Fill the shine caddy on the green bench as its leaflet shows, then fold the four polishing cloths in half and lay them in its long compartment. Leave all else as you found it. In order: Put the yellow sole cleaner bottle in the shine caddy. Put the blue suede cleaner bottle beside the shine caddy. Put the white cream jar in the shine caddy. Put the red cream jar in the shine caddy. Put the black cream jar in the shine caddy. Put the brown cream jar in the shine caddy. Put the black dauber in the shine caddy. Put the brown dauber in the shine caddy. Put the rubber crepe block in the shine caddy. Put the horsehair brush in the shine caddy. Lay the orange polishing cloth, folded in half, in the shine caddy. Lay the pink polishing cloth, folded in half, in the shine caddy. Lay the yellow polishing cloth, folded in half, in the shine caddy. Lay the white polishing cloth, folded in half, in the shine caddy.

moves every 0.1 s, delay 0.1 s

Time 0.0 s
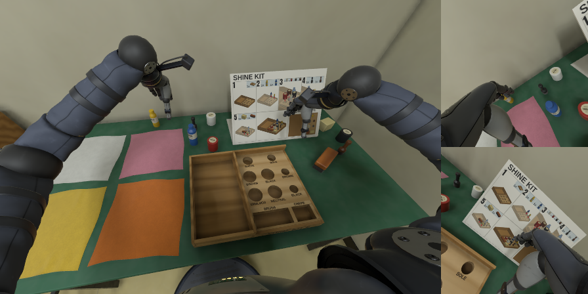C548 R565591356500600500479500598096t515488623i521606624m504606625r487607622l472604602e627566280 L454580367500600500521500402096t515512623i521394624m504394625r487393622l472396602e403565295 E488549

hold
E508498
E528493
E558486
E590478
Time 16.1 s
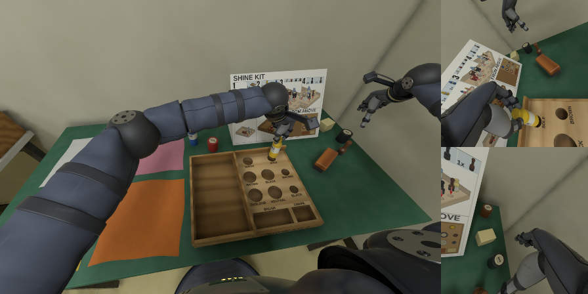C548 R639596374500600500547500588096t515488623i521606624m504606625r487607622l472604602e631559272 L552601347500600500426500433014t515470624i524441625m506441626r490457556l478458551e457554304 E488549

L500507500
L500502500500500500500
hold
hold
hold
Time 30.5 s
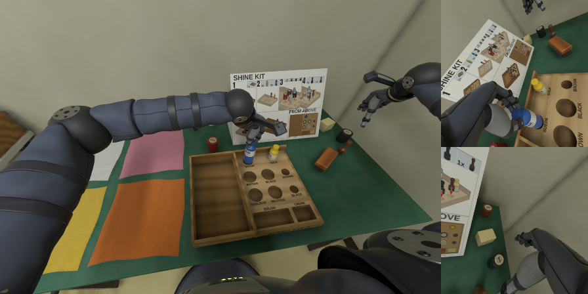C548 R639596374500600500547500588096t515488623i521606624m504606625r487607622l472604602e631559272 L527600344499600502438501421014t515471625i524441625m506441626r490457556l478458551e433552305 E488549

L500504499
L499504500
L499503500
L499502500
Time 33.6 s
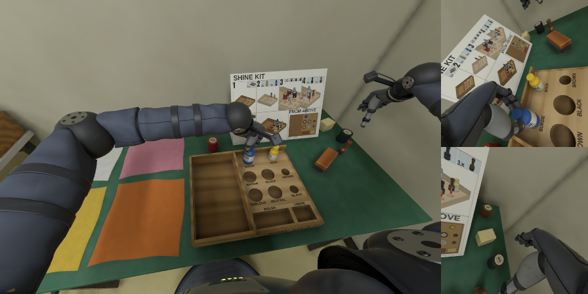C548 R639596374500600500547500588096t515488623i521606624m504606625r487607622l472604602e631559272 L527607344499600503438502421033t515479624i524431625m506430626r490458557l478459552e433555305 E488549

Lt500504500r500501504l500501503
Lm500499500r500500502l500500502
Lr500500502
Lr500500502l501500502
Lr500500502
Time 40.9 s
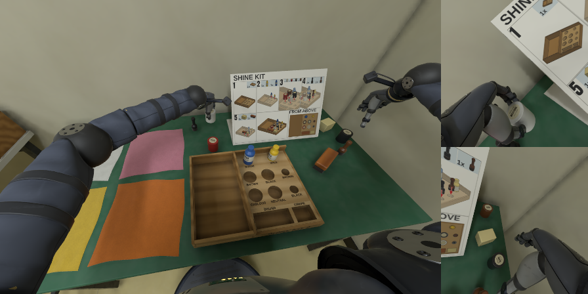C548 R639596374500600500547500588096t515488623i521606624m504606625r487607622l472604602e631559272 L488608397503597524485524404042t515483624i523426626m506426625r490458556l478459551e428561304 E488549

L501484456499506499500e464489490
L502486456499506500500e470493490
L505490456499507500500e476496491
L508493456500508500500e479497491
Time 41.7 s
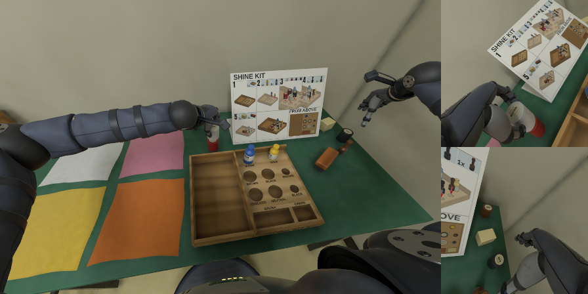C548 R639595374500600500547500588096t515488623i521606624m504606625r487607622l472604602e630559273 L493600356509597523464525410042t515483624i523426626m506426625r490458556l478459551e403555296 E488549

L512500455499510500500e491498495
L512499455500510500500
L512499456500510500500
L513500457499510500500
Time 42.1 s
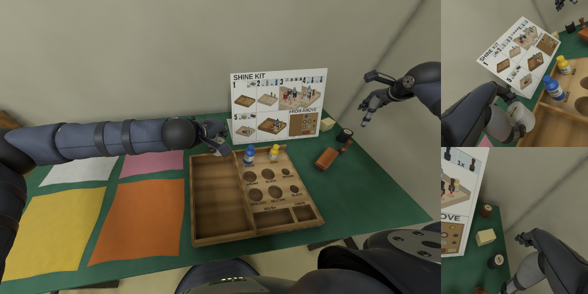C548 R639595374500600500547500588096t515488623i521606624m504606625r487607622l472604602e630559273 L498600339512597522452525416042t515483624i523426626m506426625r490458556l478459551e400556294 E488549

L517500462499509500500
L523501467499509500500e513500507
L532502475499508500500e524498513
Re500499500 L539502481500507500500
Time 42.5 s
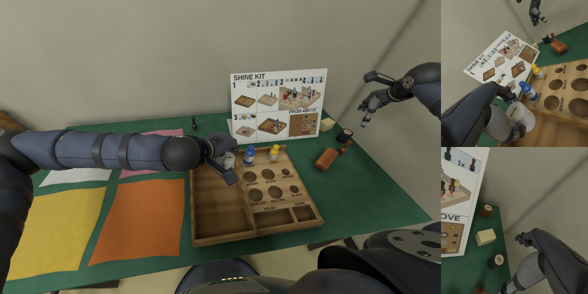C548 R639595374500600500547500588096t515488623i521606624m504606625r487607622l472604602e631559273 L508601323515597519440524423042t515483624i523426626m506426625r490458556l478459551e405557297 E488549

L543502484500507500500
L544501486500507500500
L543503485499507500500
L542502486499507500500
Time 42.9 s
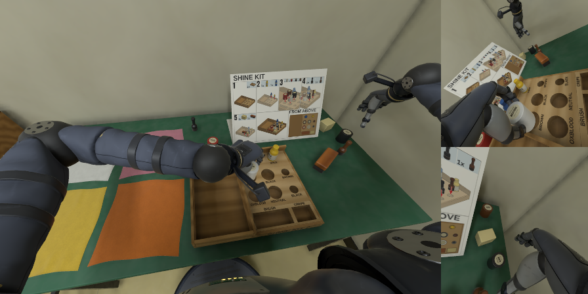C548 R639596374500600500547500588096t515488623i521606624m504606625r487607622l472604602e631559272 L525602317516597517434524429042t515483624i523426626m506426625r490458556l478459551e417558302 E488549

L542503486500507500500
L539505487500506500500e537520503
L530510490500505500500e527525500
L519515493500503499500e517527497
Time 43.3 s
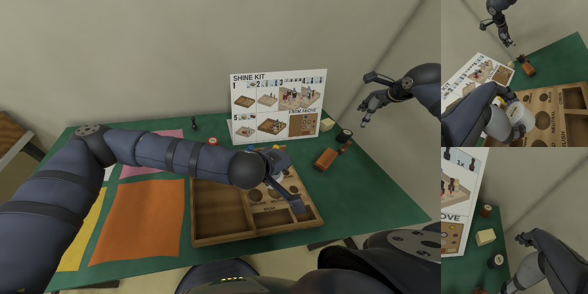C548 R639596374500600500547500588096t515488623i521606624m504606625r487607622l472604602e630559272 L542605311517597515427523436042t515483624i523426626m506426625r490458556l478459551e434563305 E488549

L509519496e508529495
L504519498500501499500e502531493
L501516499e499526493
L500512500e500519494
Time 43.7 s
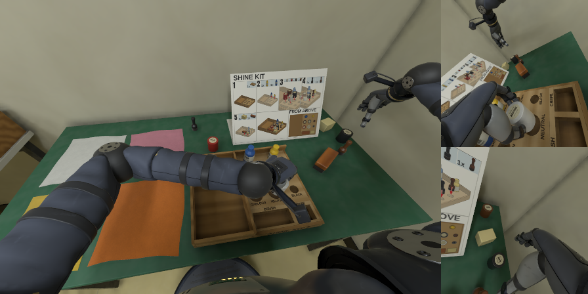C548 R639596374500600500547500588096t515488623i521606624m504606625r487607622l472604602e631559272 L546612310518597514426523437042t515483624i523426626m506426625r490458556l478459551e439574303 E488549

L499506500t502484497i500508498r500499500e500511496
hold
hold
hold
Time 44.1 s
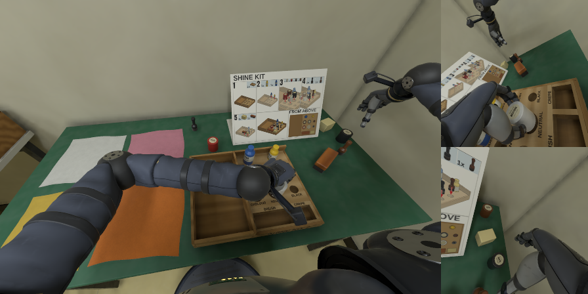C548 R639596374500600500547500588096t515488623i521606624m504606625r487607622l472604602e631559272 L546615310518597515426523437042t515483624i524426625m507426625r490457556l478459551e439580301 E488549

L500500500
L500501500
L500502500
L500502500
L500502500
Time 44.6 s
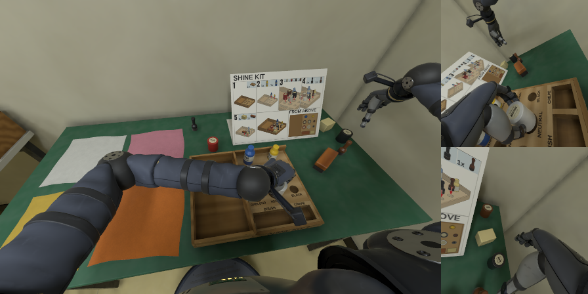C548 R639596374500600500547500588096t515488623i521606624m504606625r487607622l472604602e630559272 L546616310518597515426523437042t515483624i524426625m507426625r490457556l478459551e439580301 E488549

L500503499
L499503499
L499503500e500510496
L500503500e501513495
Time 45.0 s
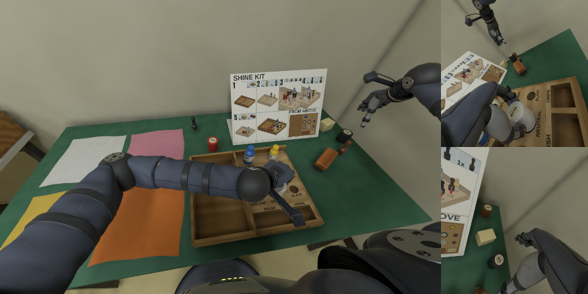C548 R639596374500600500547500588096t515488623i521606624m504606625r487607622l472604602e630559272 L546617310518597515426523437042t515483624i524426625m507426625r490457556l478459551e438583300 E488549

L500502500e501512495
L500501500
hold
hold
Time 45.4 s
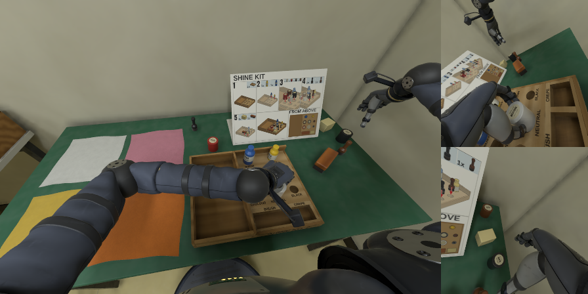C548 R639596374500600500547500588096t515488623i521606624m504606625r487607622l472604602e630559272 L546618310518597514426523437042t515483624i524426625m507426625r490457556l478459551e439586299 E488549

L499500499
hold
hold
L500501500
L500502500
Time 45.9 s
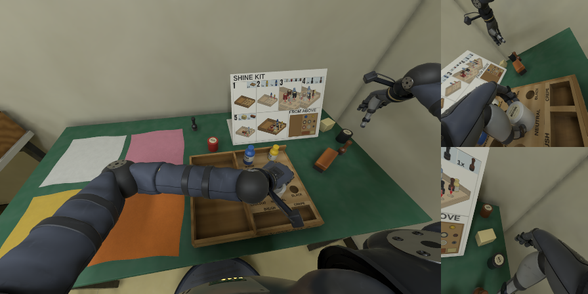C548 R639596374500600500547500588096t515488623i521606624m504606625r487607622l472604602e631559272 L546618310518597515426523437042t515483624i524426625m507426625r490457556l478459551e439586299 E488549

L500504500
L500505500
L499506500
L499506500
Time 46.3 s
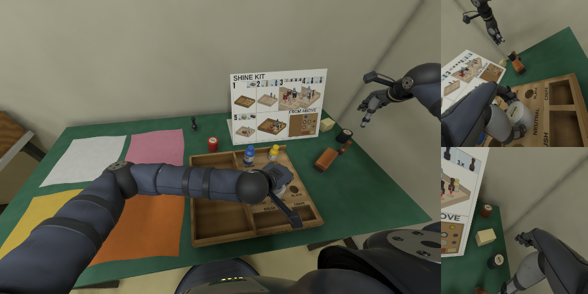C548 R639596374500600500547500588096t515488623i521606624m504606625r487607622l472604602e630559272 L546620310518597515426523437042t515483624i524426625m507426625r490457556l478459551e438587298 E488549

L500505500
L500503500
hold
hold
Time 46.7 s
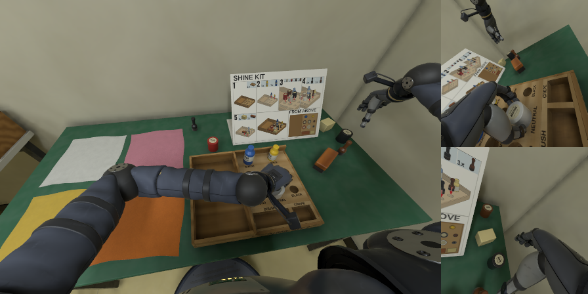C548 R639596374500600500547500588096t515488623i521606624m504606625r487607622l472604602e630559272 L546622310518597515426523437042t515483624i524426625m507426625r490457556l478459551e438588297 E488549

hold
Lt500492499i499504499m500503499
Lt500499500i500501500m500501500
L500500499t500501500i500498500m500498500
Lt500502500i500497500m500497500
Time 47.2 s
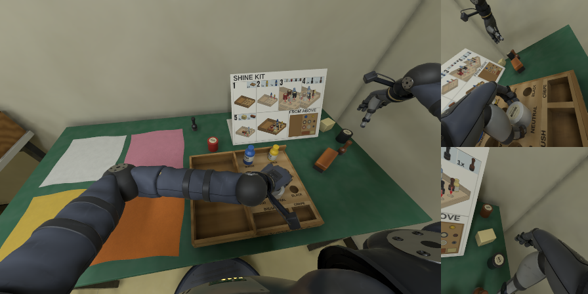C548 R639596374500600500547500588096t515488623i521606624m504606625r487607622l472604602e630559272 L546622310518597515426523437044t515485624i524426625m507425626r490457556l478459551e438588297 E488549

Lt500503500i500496500m500496500
Lt500506500i500493500m500493500r500501502l500501501
Lt500504500r500502504l501503503
Lt500502500r500501503l501502505
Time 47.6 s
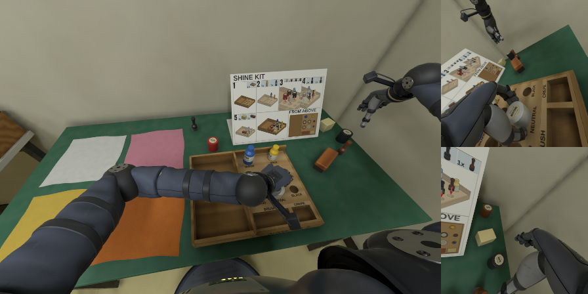C548 R639596374500600500547500588096t515488623i521606624m504606625r487607622l472604602e631559272 L546622310518597515426523437054t515489624i524419625m507419626r490458557l478459551e438588297 E488549

Li499499500r500501506
Ll500500502
Lr500501505l500500502
Lr500500502
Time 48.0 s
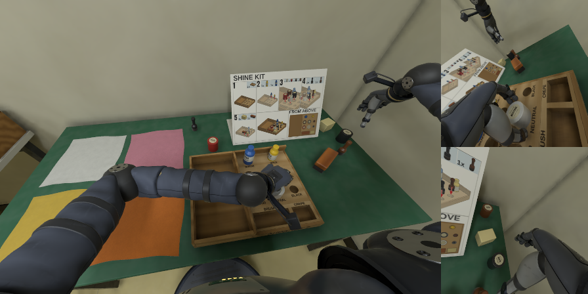C548 R639596374500600500547500588096t515488623i521606624m504606625r487607622l472604602e631559272 L546622310518597515426523437058t515490624i523417625m507417625r490460565l478461557e438588297 E488549

Lr500500502l500500502
hold
Ll501500502
L499497500
L499493500
L500487500
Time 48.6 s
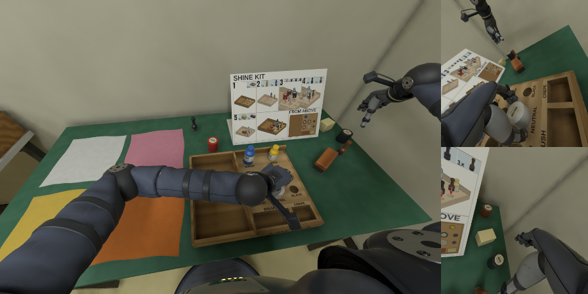C548 R639596374500600500547500588096t515488623i521606624m504606625r487607622l472604602e630559272 L546622310518597515426524437058t515490624i523417625m507417625r490460566l479461559e438588297 E488549

L500482500
L499478500
L497474501500499501500
L489475503500497501500e495482507
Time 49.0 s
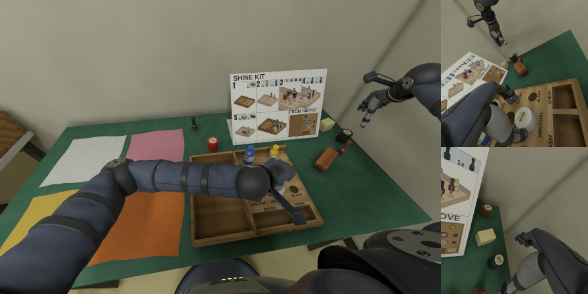C548 R639596374500600500547500588096t515488623i521606624m504606625r487607622l472604602e630559272 L546613310518597515426523437058t515490624i523417625m507417625r490460566l479461559e439585299 E488549

L478481507499495501500e484477507
L468488511498492502500t500505500i500495500m500495500e475475506
L462492513497490502500e470481502
L459494513497490502500e470490497
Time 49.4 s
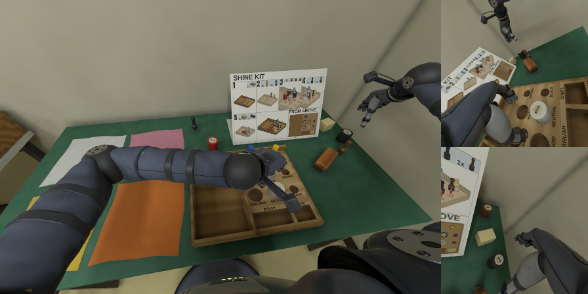C548 R639596374500600500547500588096t515488623i521606624m504606625r487607622l472604602e631559272 L533606314514598514433520429065t515493624i523413625m507413626r490460566l479461559e430574302 E488549

L459495514497490503500
L459496514497490503500i500499500
L459495514497490503500
L460495515497490503500
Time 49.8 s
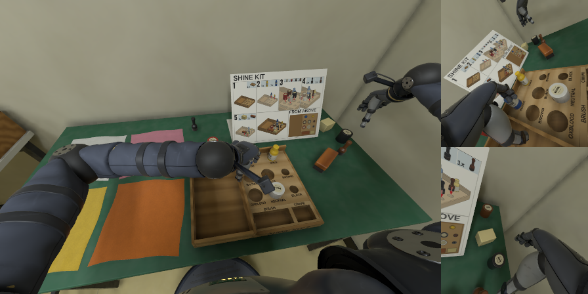C548 R639596374500600500547500588096t515488623i521606624m504606625r487607622l472604602e630559272 L517604319509599512442515420067t515495624i523412625m507412625r490460566l479461559e420573300 E488549

L461496516497490503500
L467498521498490502500e479492493
L476500529498490502500
L483502536497490502500
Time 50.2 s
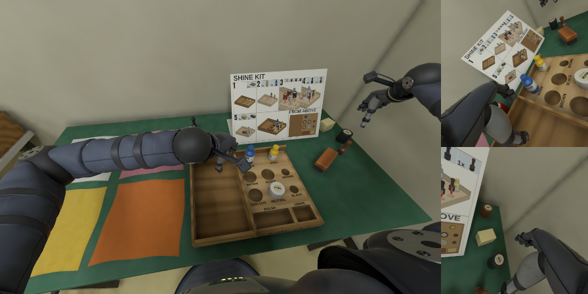C548 R639596374500600500547500588096t515488623i521606624m504606625r487607622l472604602e631559273 L501603330504600509456510411068t515495624i524412625m507412625r490460566l479461559e408569296 E488549

L487503540497490501500
L489504542497490501500
L490505543497490501500
L489504543498490501500e512495506
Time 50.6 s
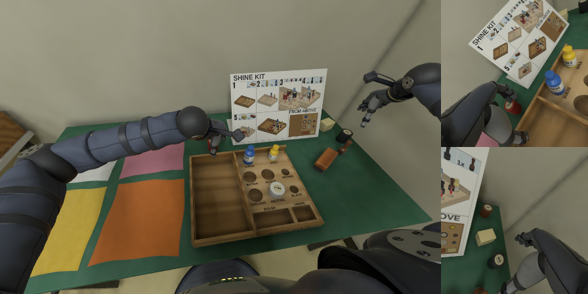C548 R639596374500600500547500588096t515488623i521606624m504606625r487607622l472604602e631559272 L496604345502600504468505405068t515495624i524412625m507412625r490460566l479461559e409569297 E488549

L489504542498490501500e514494507
L490507539498491501500e514497506
L492511534499492501500
L494518525499494501500
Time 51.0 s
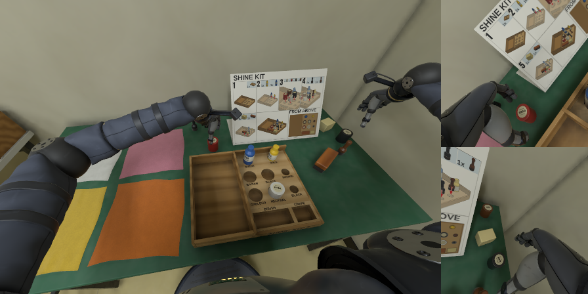C548 R639596374500600500547500588096t515488623i521606624m504606625r487607622l472604602e631559272 L492608364499600500483500401068t515495624i524412625m507412625r490460566l479461559e417568300 E488549

L496525513500496500500
L498527504
L500525500
L500520500
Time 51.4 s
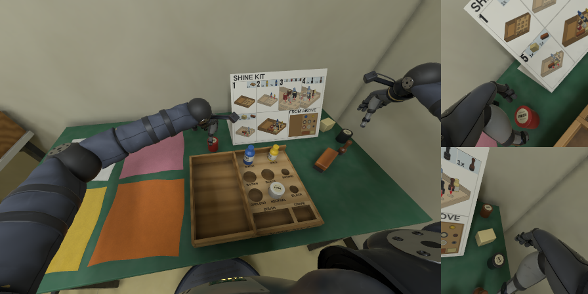C548 R639596374500600500547500588096t515488623i521606624m504606625r487607622l472604602e631559272 L491618367499600500486500401068t515495624i524412625m507412625r490460566l479461559e419573300 E488549

L500515500
L500509499
L500504499
hold
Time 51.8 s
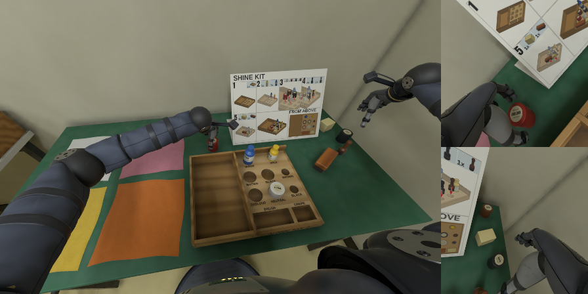C548 R639596374500600500547500588096t515488623i521606624m504606625r487607622l472604602e631559272 L491623367499600500486500401068t515495624i524412625m507412625r490460566l479461559e419576299 E488549

hold
Lt500495500i500505500m500505500
hold
Lt500495500i500505500m500505500
Lt500495500i500505500m500505500
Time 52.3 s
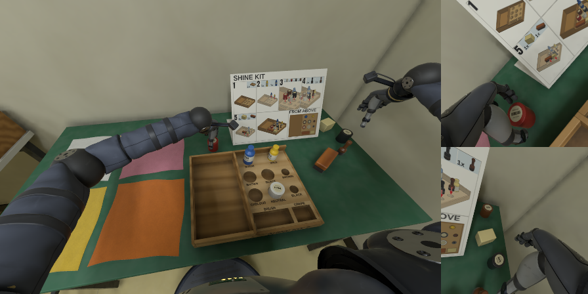C548 R639596374500600500547500588096t515488623i521606624m504606625r487607622l472604602e631559272 L491623367499600500486500401059t515491624i523416625m507416626r490460566l479461559e419576299 E488549

Li500505500m500505500
Lt500496500i500505500m500505500
Lt500496500i500505500m500505500
Lt500496500i500505500m500506500
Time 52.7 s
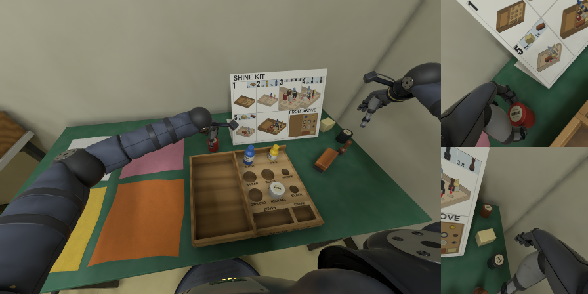C548 R639596374500600500547500588096t515488623i521606624m504606625r487607622l472604602e631559272 L491623367499600500486500401049t515486624i523422625m507422626r490460566l479461559e419576299 E488549

Lt500496500i500505500m500505500
Lt500501500i500505500m500506500
Lt500498500i500501500m500502499
Lt500491499i500502500m500503499r500500498l500500499
Lt501484498i500504499m499505498r500500497l500500497
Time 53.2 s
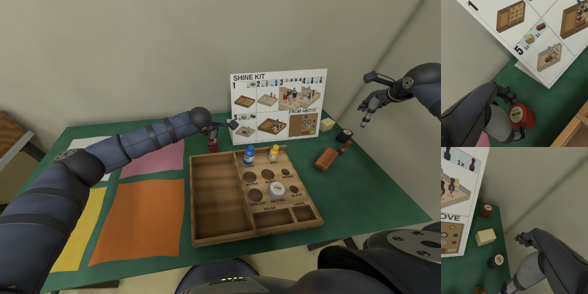C548 R639596374500600500547500588096t515488623i521606624m504606625r487607622l472604602e631559272 L491623367499600500486500401043t515486625i524427626m507427626r490460566l479461559e419576299 E488549

Lt501484498i499506499m499506498
Lt501484497i499508498m500509497r500500497l501499497
Lr500500497
Lm500509498r500500497l501499498
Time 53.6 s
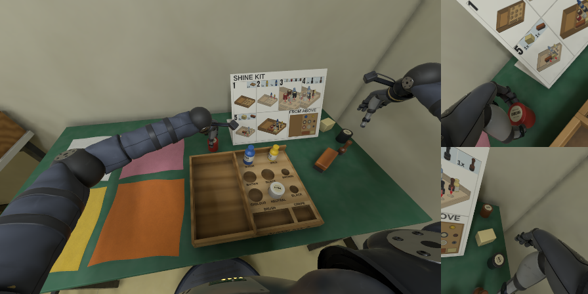C548 R639596374500600500547500588096t515488623i521606624m504606625r487607622l472604602e631559272 L491623367499600500486500401041t515483624i524427625m506427625r490460562l479460556e419576299 E488549

Lr500500497l500500498
hold
L500497500m500508498r500499497l500500498
L500493500
L500486500
